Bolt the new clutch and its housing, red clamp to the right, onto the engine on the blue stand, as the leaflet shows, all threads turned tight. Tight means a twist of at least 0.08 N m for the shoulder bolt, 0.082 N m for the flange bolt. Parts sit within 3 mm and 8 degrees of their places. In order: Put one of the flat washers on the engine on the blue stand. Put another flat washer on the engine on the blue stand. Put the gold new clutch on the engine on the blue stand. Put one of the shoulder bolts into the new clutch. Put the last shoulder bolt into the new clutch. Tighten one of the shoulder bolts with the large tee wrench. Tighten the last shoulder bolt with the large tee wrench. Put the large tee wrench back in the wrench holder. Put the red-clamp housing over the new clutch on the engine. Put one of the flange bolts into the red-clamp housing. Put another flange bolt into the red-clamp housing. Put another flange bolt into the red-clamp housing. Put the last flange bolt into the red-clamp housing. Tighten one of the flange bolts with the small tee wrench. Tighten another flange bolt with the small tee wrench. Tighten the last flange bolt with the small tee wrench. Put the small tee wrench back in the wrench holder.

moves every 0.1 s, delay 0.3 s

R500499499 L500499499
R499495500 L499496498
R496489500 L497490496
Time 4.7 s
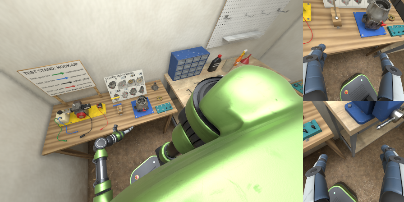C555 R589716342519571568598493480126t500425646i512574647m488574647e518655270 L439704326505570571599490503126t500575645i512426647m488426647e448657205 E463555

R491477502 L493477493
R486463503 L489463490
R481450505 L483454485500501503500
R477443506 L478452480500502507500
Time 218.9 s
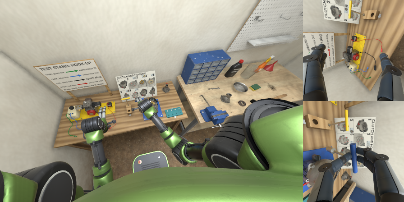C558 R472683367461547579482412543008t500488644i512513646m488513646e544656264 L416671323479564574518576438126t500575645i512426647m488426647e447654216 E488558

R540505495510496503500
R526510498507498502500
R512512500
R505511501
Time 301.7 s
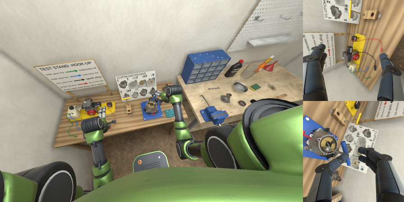C558 R505673371434558547452419534022t500480645i512519647m488519646e547655270 L416671323479564574518577438126t500575645i512426647m488426647e447654216 E488558

R497520502500493500500t500504500i500496500m500496500
R496516503500495500500t500505500i500495500
R495511502t500505500i500495500m500496500
R496506502t500505500i500495500m500496500
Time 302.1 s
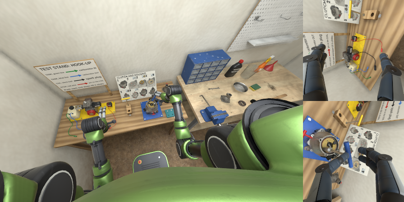C558 R505677371432559543451419532022t500480645i512519647m488519646e547655271 L416671323479564573518576438126t500575645i512426647m488426647e447654216 E488558

Rt500505500i500495500m500496500
Rt500501500i500499500m500499500
R500500499500503500500t500509496i500491497m500492497
R498501499500514500500t500519490i500483492m500484493
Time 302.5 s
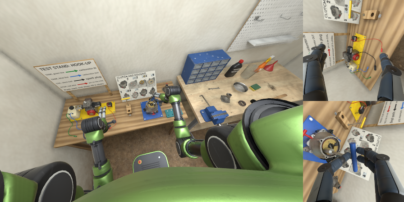C558 R503682372430559540449419530012t500486646i512514647m488515646e547655272 L416671323479564573518576438126t500575645i512426647m488426647e447654216 E488558

R495501499500529500500t500526485i500477489m500478490
R492501499500546499500m500479490
R491501499500558499500m500478490
R492501501500564499500
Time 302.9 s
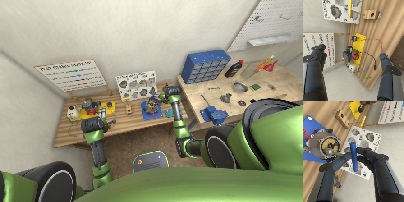C558 R503682373432559543451419532008t500488645i512513647m488514646e547655271 L416671323479564573518576438126t500575645i512426647m488426647e447654216 E488558

R492500503500567500500
R493500506500568500500
R494501508500570500500
R496501508500570500500
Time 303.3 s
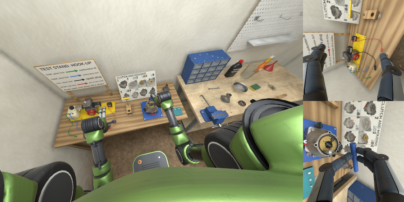C558 R501682374468560574476420555007t500489644i512513646m488514646e546656265 L416671323479564574518577438126t500575645i512426647m488426647e447654217 E488558

R498500508500571500500
R500500508500571500500
R502500508500571500500
R505500507500571500500
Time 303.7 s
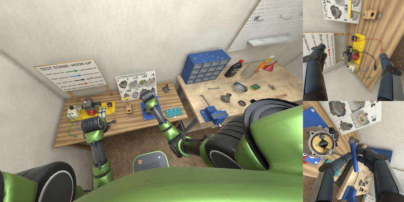C558 R501682377532559574523419555007t500490644i512513646m488514646e536653277 L416671323479564573518576438126t500575645i512426647m488426647e447654216 E488558

R507500507500571500500
R509500506500570501500
R510500504500569501500t500520490i500480491m500481492
R509499502500555501500t500509496i500491497m500492497
